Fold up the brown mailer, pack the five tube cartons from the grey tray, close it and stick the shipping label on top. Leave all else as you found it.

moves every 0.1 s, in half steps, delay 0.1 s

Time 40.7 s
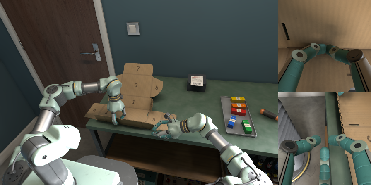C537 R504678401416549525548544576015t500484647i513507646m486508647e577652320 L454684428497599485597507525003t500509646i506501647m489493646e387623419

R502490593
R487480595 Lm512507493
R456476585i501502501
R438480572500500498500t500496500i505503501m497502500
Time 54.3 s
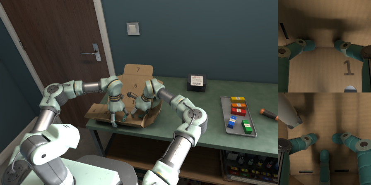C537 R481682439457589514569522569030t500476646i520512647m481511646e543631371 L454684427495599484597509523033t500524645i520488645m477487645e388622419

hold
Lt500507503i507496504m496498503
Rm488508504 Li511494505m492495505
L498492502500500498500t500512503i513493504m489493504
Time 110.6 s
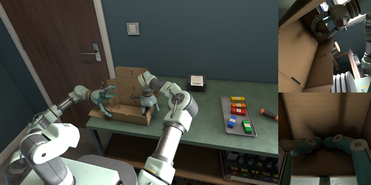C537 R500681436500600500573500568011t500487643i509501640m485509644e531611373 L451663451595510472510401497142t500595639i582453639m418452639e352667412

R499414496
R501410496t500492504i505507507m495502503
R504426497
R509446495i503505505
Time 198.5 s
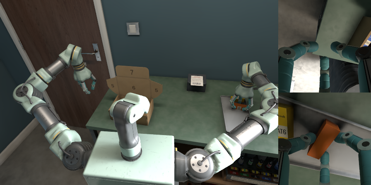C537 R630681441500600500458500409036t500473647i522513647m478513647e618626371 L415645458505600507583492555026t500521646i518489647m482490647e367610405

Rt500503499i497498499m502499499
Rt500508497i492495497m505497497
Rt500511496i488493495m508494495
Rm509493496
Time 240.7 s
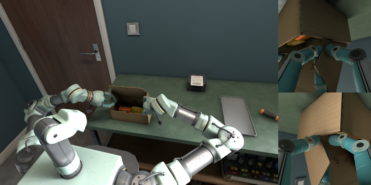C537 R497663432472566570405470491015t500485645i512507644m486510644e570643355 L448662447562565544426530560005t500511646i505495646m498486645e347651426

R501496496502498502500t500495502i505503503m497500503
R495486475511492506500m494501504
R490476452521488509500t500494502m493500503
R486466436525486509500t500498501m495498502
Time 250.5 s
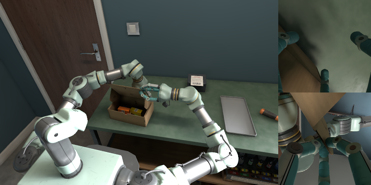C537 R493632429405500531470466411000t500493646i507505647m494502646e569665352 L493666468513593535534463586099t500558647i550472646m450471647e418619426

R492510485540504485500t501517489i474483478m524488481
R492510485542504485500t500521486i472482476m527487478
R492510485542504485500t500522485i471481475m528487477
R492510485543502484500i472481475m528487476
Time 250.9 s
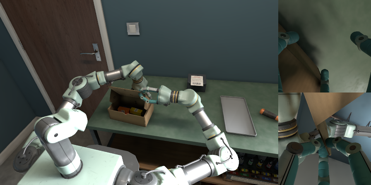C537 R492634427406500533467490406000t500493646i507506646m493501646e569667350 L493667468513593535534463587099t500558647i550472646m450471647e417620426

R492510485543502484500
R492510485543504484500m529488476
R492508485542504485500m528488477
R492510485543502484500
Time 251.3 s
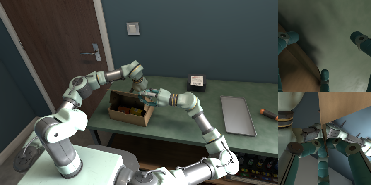C537 R491636424407500536465522409000t500493646i505506646m492500645e570671347 L493667468513593535534463587099t500558647i550472646m450471647e418620426

R492512487541498481500
R493518489539496477500
R493518489539496477500i474479476
R493518491539498477500i475479476
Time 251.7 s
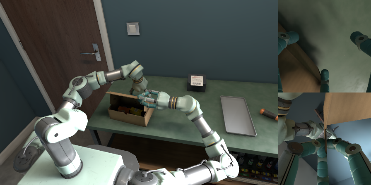C537 R490639422406503535471548417000t500494645i504507646m492499645e569673346 L493667468513593535534463587099t500558647i550472646m450471647e418620426

R493518491539498477500
R495520493540498475500
R495522495538496475500
R496522497538498475500 Lm500499500
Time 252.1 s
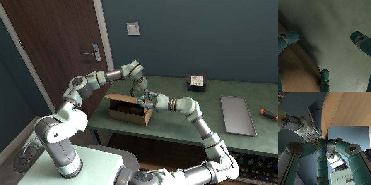C537 R489643420407508535481571432000t500494645i504507646m492498645e569674345 L493667468513593535534463587099t500558647i550472646m450472647e418620426

R496524497538498475500
R496524497538500473500 Li501498501
R498522500538500473500 Lm500497500
R499520504536502473500 Lm500497499
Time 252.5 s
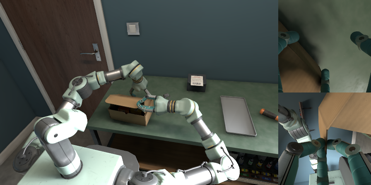C537 R488648419408515536495587450000t500494645i503507646m491498645e570674344 L493667468513593535534463587099t500558647i550472647m450473647e418620426

R499520504536504473500 Lm500496499
R499520506536504473500 Li500497500
R499520506534506470500 Lm499495500
R499518506534506472500 Li499497499
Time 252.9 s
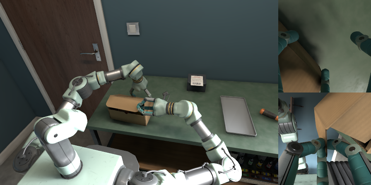C537 R489651420411521541510595472000t500493645i504507646m491498645e571673342 L493667468513593535534463587099t500558647i551472647m451473646e418620426

R499518506536506473500 Lm498494500
R499520506538504475500
R499520506538504475500 Lm499494499
R499516504
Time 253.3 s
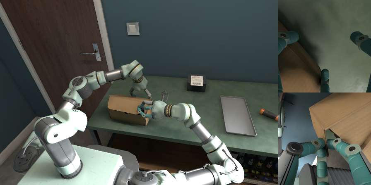C537 R489655420416525549525597495000t500493645i504507646m492498645e572673339 L493667468513593535533463587099t500558647i550471647m450472647e418620426

R498506500500502498500
R496500497478500511500 Li499497500
R497496496469500518500 Lm498493500
R495494493467500520500t500511493i486488489m516494490
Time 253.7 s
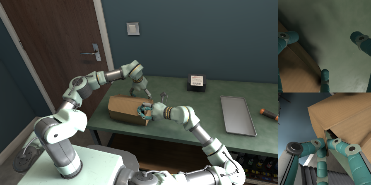C537 R489656420416525549525597494000t500493645i504507646m492498645e572673339 L492667468513593535533463587099t500558647i550471646m450472646e418620426

R495494491465500522500t500499500i499500500m500499500 Li500497500
R493496491463498523500t500499500i501501500m499500500
R493498491460498525500t500498500i502502500m497501500
R493498491460498525500t500498499i503502499m497502499
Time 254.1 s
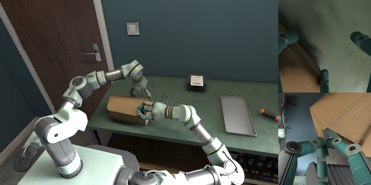C537 R488655418413523544514596477003t500491646i506507647m490498646e571674339 L493667468513593535533463587100t500558647i550471647m450471647e418619426

R493498489462498525500t500493500i508504500m494505500 Li500498500
R493496489462498525500t500488500i511503500m492509501
R493496489462498525500t500488500m491510501
R493496489462498525500t500491500m493510501 Lm499496499
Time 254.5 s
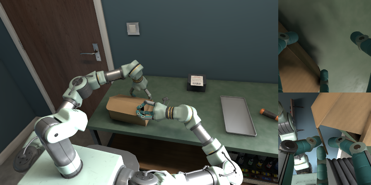C537 R487655416409518537498588452020t500481646i514511646m483503645e570676340 L493666468513593534533463587101t500558647i550470647m450469647e418619426

R493496489463498523500t500499500i503500500m496509501 Li500499500m499497499
R495496491471500518500t500503501m499508501
R497496496485500510500 Li501500500m499498500
Rm501504501 Lm499499500
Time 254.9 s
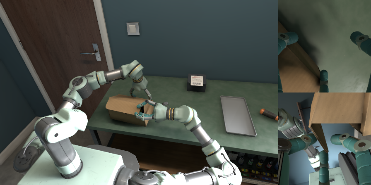C537 R487655415407513533487575435029t500478646i518511646m478513646e570678339 L493667468513593534534463587101t500558647i550470647m449469646e418619426

Ri499499500m500501500
R496498497500500500500t500504498i495497498m505496498
Rt500503498i496497498m504495498 Lm500499500
Rt500503499
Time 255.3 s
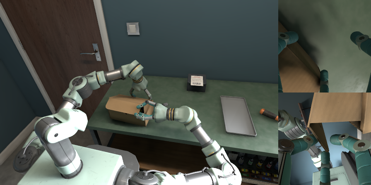C537 R487655415406512533486574434026t500480646i516509646m480513646e570678339 L493667468513593534534463587101t500558647i550471647m449470646e418619426

Rm503498499 Lm500499500
R509496495498500502500
R530492488494500501500i499500500m502499499 Lm500500501
R547490482492500503500t500502499 Li501500500
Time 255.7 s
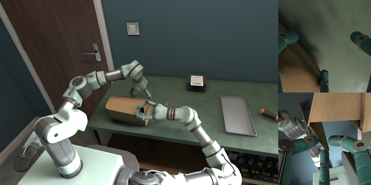C537 R489654414406512533486573433021t500481646i514508645m482510645e571678337 L493667468513593534534463587101t500558647i550471647m449470646e418619426

R555488479490500503500
R543488482492500503500t500497501i505503502m499500502 Li500499500m501500500
R524492489 Li500499500
Rt500497501
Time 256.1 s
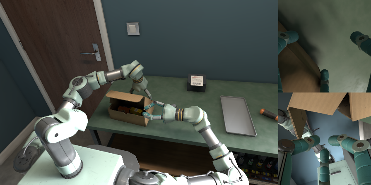C537 R497653411406512532484569430022t500481646i515509645m482510646e573675332 L493667468513593534534463587100t500558647i551471647m449471647e418619426

Li499499500
hold
hold
Lm501500499
hold
R496496499
Lm500499500
R496498499 Li499498500
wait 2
R496486499490512497500 L489498509
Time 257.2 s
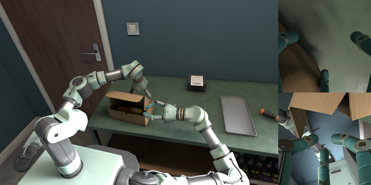C537 R497653411406512532485569429026t500479646i518511646m482510647e573675332 L493667468513593534534463587100t500558647i550471647m450471646e418619426

R494474499482522496500 L477498519
R492464499477532493500 L465498523
R490464499475532493500 L459498519i501501500
R492464501475534493500 L458498509
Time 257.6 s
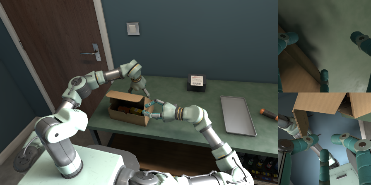C537 R497649412412519543476562425026t500479646i518511646m482510647e576667329 L489667471513593534534463587100t500558647i549470647m450471646e413620428

R492466501474532495500 L461498503
R492466499474534495500 L472496500
R492466499474534495500
R492466501474534495500
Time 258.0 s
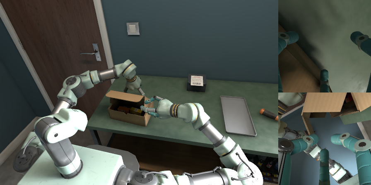C537 R496644412423531557463551422026t500479646i518511646m482510647e579656329 L483667472513593535534463587100t500558647i550471647m450471646e408620429

R492466501474532495500
R492466501474532495500
R490464501475534493500
R490466503473534492500
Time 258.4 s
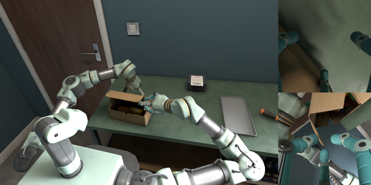C537 R495639413436541565450541424026t500479646i518511646m482510647e578648334 L483667472513593535534463587100t500558647i550471647m450471646e408620429

R488468502473534492500
R488470502474532495500
R485474504475532493500
R483478504475532493500
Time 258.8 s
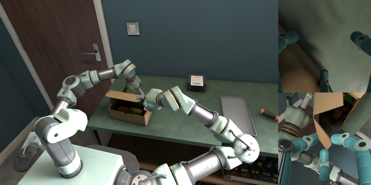C537 R494633414454556569434530431026t500479646i518511646m482510647e574633347 L483667472513593535534463587100t500558647i550471647m450471646e408620429

R479482505475534493500
R475486505475534493500
R473490506475534493500
R471496508475532493500
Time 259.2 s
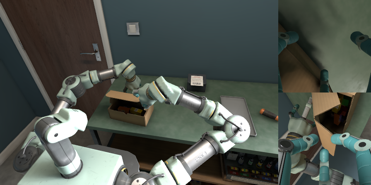C537 R491631415471569566422523442026t500479646i518511646m482510647e566619357 L483667472513593535534463587100t500558647i550471647m450471646e408619429

R471500508475532493500
R468502510475532493500
R466502510475534493500
R466502510477534493500
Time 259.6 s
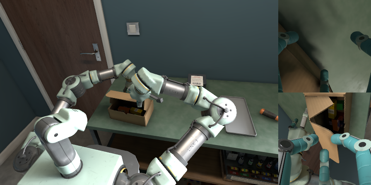C537 R487632417488581558412518456026t500479646i518511646m482510647e555607366 L483667472513593535534463587100t500558647i550471647m450471646e408619429

R466502510477532493500
R468504510475532493500
R468504510475532493500
R468504510475532493500
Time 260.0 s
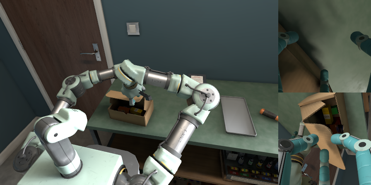C537 R482633419503589545405516473026t500479646i518511646m482510647e542599373 L483667472513593535534463587100t500558647i550471647m450471646e408619429

R468504510476530495500
R473516504484520496500
R482526502
R492522497
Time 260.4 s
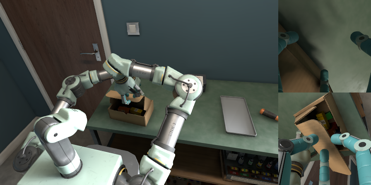C537 R476635420512594532402517487026t500479646i518511646m482510647e533596378 L482667472513593535534463587100t500558647i550471647m450471646e408619429

hold
R498500498500500500500
Rm500501500
hold
